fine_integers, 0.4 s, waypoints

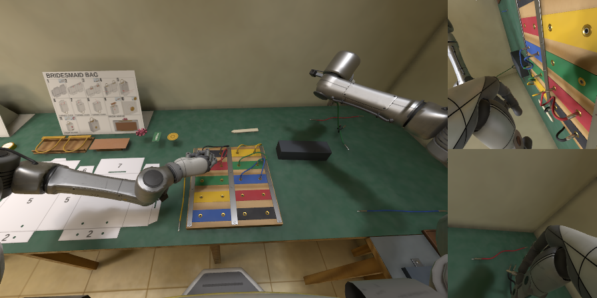R 756 -501 201, 2 -16 -99, 65 -75 13, 0, tips 18 42 123, 19 58 124, 7 48 69, -11 46 61. L 551 63 122, 92 -6 -37, 7 100 0, 23, tips 15 -24 123, 17 -78 124, 6 -47 80, -11 -43 71. Base. Head -2 49. Camera 134 -4 628, 66 -3 -75, -4 -100 0
75573,-50082,20083,28022,10332,-604,0,1822,4205,12258,1933,5776,12358,708,4799,6851,-1092,4639,6147,55125,6325,12226,694,19538,-439,2253,1526,-2387,12256,1737,-7822,12381,630,-4698,7979,-1078,-4313,7090,0,0,0,-403,8484

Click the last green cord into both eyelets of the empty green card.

74243,-45495,29428,26103,13057,-1036,0,1922,5206,11758,2070,4888,11839,704,4850,6795,-1091,4641,6092,55120,6330,12242,691,19541,-438,2237,1557,-2377,12257,1740,-7829,12377,628,-4699,7990,-1080,-4311,7099,1,1,1,-405,8480
